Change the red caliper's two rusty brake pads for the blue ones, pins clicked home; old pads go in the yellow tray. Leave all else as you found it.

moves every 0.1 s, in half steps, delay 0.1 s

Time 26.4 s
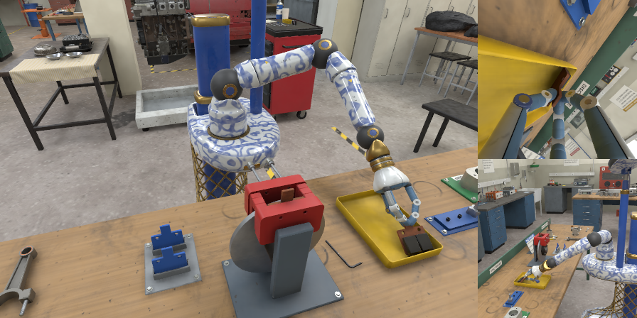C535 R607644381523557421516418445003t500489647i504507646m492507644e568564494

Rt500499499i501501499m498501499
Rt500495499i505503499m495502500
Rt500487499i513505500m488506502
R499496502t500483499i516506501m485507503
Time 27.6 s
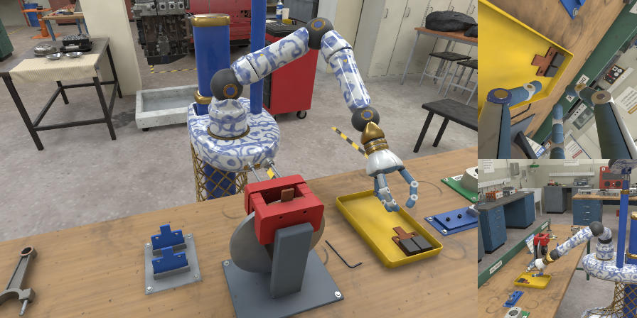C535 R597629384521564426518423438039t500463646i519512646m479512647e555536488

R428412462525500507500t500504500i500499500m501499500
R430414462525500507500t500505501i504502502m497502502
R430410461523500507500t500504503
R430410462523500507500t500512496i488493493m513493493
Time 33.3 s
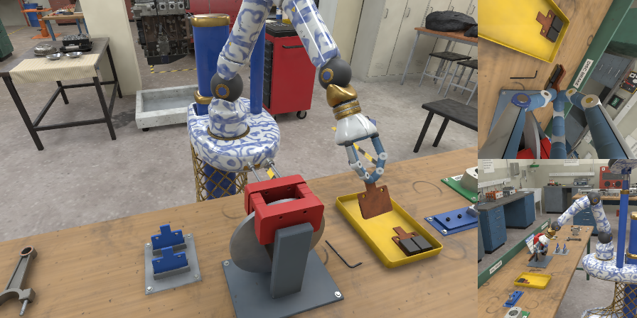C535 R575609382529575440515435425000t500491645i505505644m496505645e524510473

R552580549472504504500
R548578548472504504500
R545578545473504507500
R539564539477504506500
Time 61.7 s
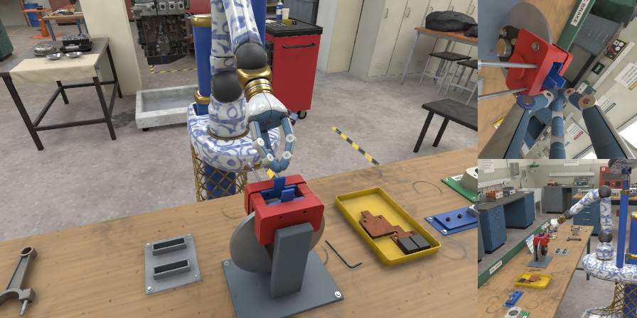C535 R516583362519557420513418444000t500493647i506504648m493504647e488501478

hold
B499500500
Rt500504498 B491499500
B478496500
B463493500
B453491499
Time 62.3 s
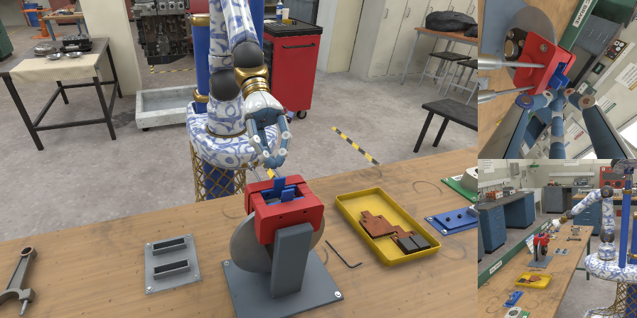C535 R513583368519557420513418444000t500493647i506504648m493504647e486501482

Ri494497497 B447491499
B449491500
B455492500
B467494500
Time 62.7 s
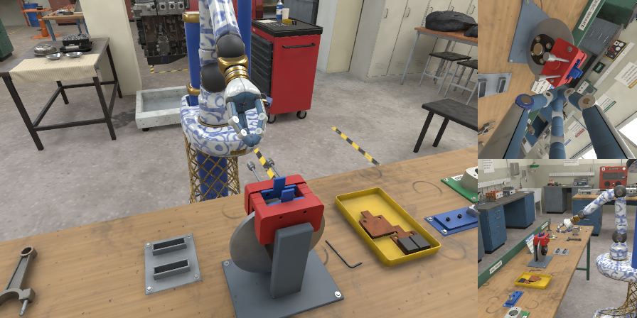C535 R502582390519557420513418444000t500493647i506504648m493504647e474501505

B481497500
hold
hold
Rt500504498
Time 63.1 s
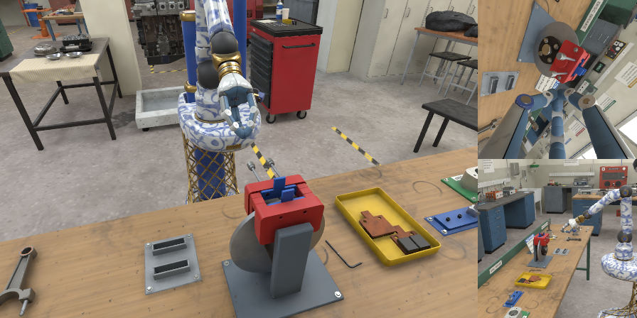C535 R500583395519557420513418444000t500493647i506504648m493504647e471501510

hold
hold
hold
hold
Ri494498497
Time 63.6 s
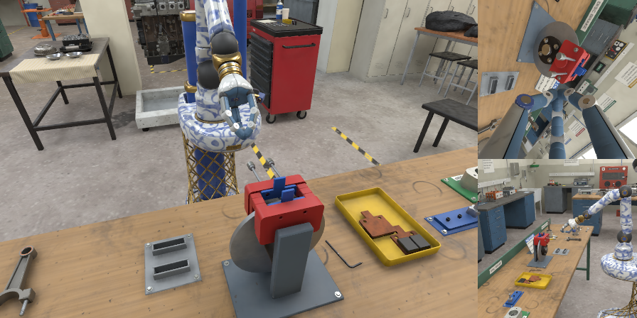C535 R500583394519557420513418444000t500493647i506504648m493504647e471501510

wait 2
R501510498
R501524496
R502544492500498500500
R504558487
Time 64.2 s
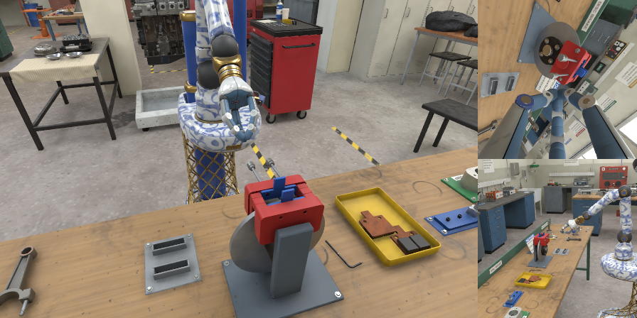C535 R500586394519557420513418444000t500493647i506504648m493504647e473501505

R506554479
R508544473
R510524465499498502500
R513508458
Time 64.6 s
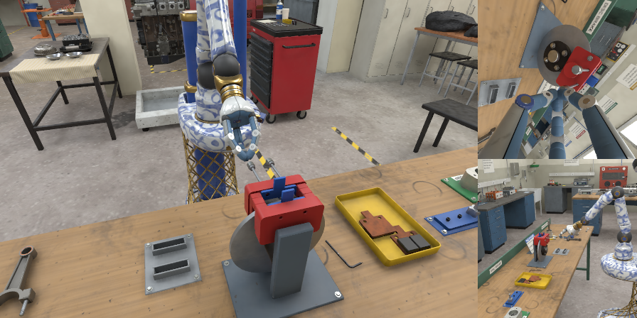C535 R502597389520557421514418444000t500493647i506504648m493504647e476504493

R514500454500500500500t500503498
R515500450i495498497
R515496448i496500498m504499498
R517500444
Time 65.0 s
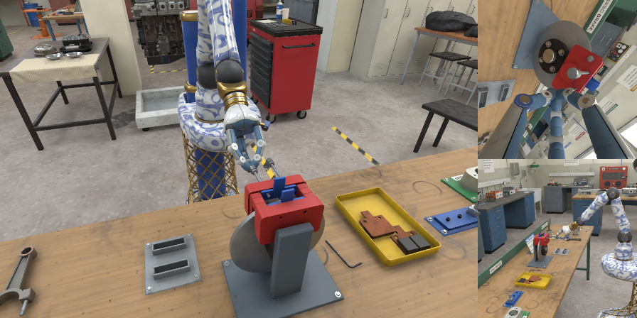C535 R504598380520558421514418444000t500490648i505499645m492501646e478506487

R517498442t500506497
R515496448i497504500
R512496460
R509498471t500505497
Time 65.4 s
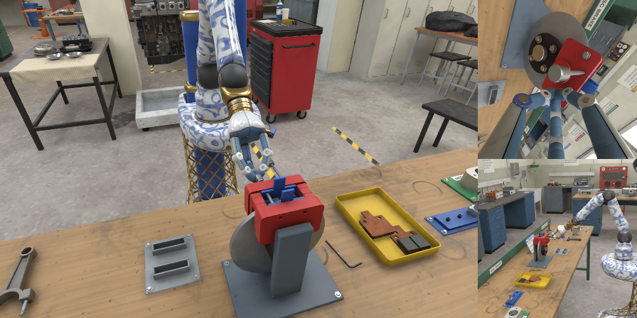C535 R507597371520558421515419444000t500489647i505499644m492501646e480508480

hold
Ri497507501
Rt500506497i498507501
Ri498508501
hold
R504500495t500505497m504503499
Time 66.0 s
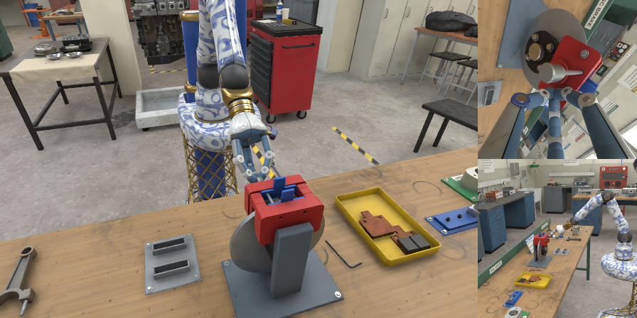C535 R507597370520558421515419444001t500487647i505497643m492498645e480509480

R499500510
R489500538
R480498567i498505500
R478500581
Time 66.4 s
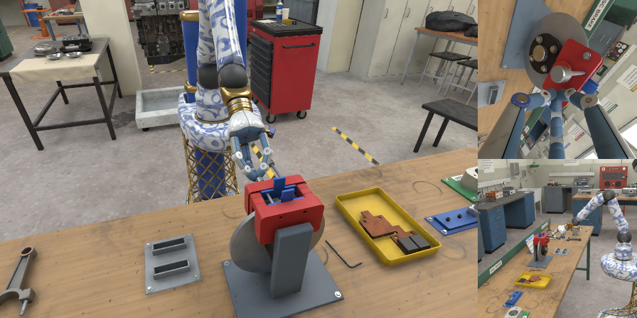C535 R505597378520557420514418445000t500490645i506504645m493502646e478506486

R486502581500498500500t500494501i505505501m499501501
R511504568500494500500t500497501i502503501m501500501
R535504550502490501500t500497501i502503501m502500501
R545504524502490501500i501501501
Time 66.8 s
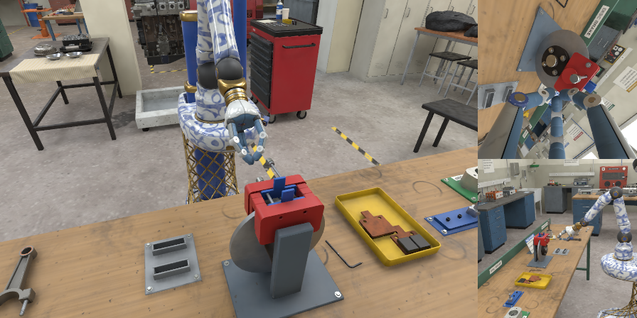C535 R507598392523557421517418445005t500487646i508508646m493503647e476503496

R544500500500490500500t500501501i500499501m502499500
R532498476t500502500i499498500m502499500
R520498460t500503500i502500500
R516498455t500504500
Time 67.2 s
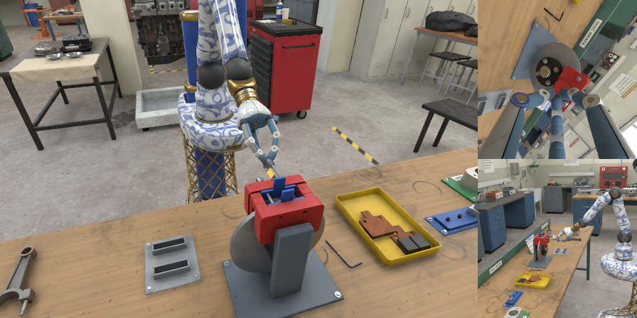C535 R514598390527557422519418446001t500488647i507504645m495501647e478504494

R515500448i503504501
R515498450t500504499i504505502m501502500
R517502442t500506499
R515500442t500504497i501505501m503502499
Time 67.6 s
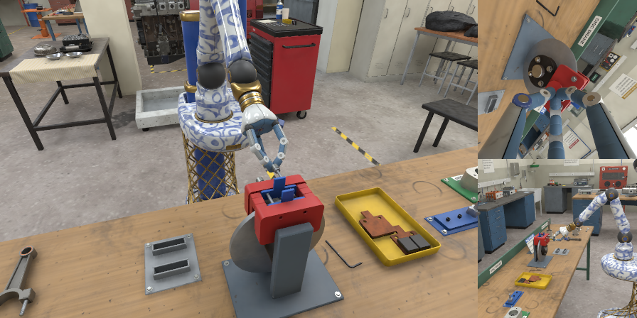C535 R517597380527558423519418446001t500488648i508502644m496499645e481507485

R513496450t500504497i500504501m504502499
R511496462i499504501
R508498473
R506498479
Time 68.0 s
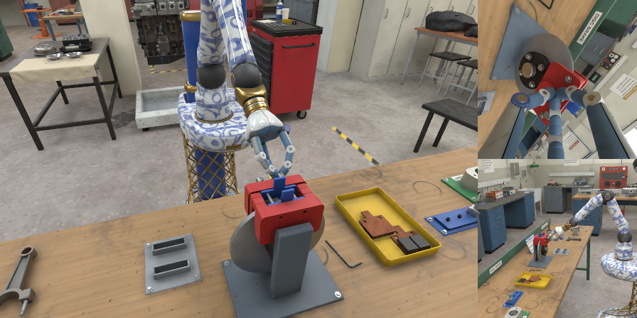C535 R519597374527558423519418445002t500486648i509500642m496496644e482509481

hold
Rt500505497m503506500
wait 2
R503502488m503507501
R499500496t500505498
R495498511i499507503
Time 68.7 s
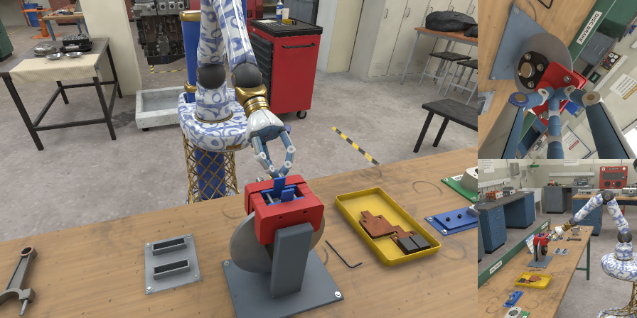C535 R519597374527558423519418446003t500486647i508499642m495496644e482509481

R489496530t500504498i499505502m502504500
R485488552t500498500i502505502m498505501
R479476563t500480502i515511503m482513503
R478466567t500465501i528518502m466522502
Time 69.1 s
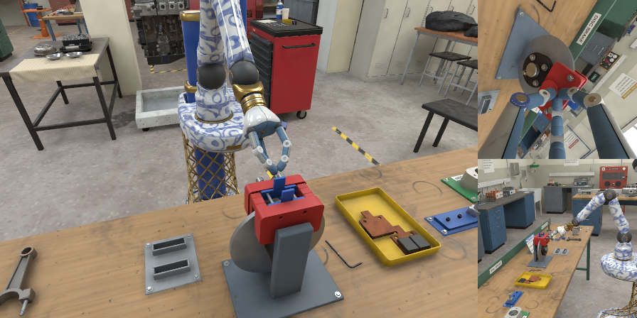C535 R516595382527557422519418446005t500487646i510507645m494503646e479505490

R476458566t500466500i530517501m465521500
R480460554i521511499
R487472538t500492499m488506498
R494486519
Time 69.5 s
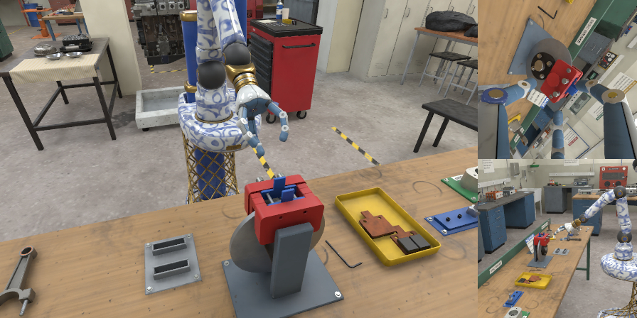C535 R512587394527557422519418447079t500451647i539524647m460525647e474501505

Rm499500500
Rt500501500i501500500m500499500
hold
Ri500499500
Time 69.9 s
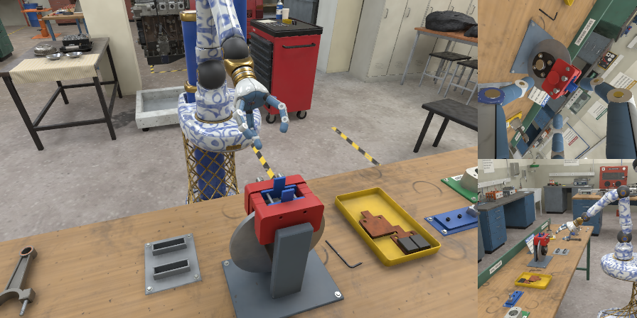C535 R512586396527557422519418446082t500451647i541525647m458525646e473501506

Rt500501500m501499500
Ri500499500
hold
hold
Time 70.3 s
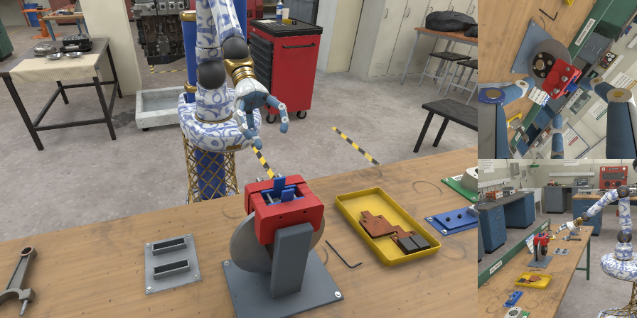C535 R511586396527557422519418446081t500451647i542524647m458524646e473501506

hold
hold
hold
hold
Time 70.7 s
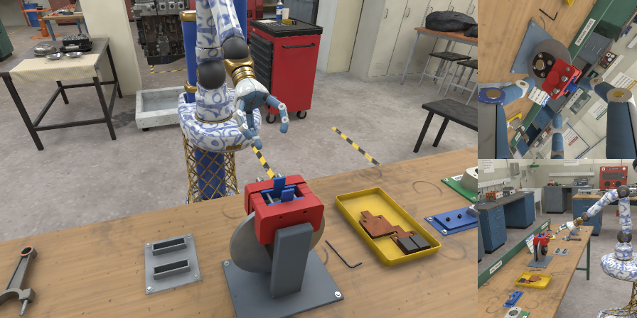C535 R511586396527557422519418446080t500451647i542524647m458524646e473501506

done
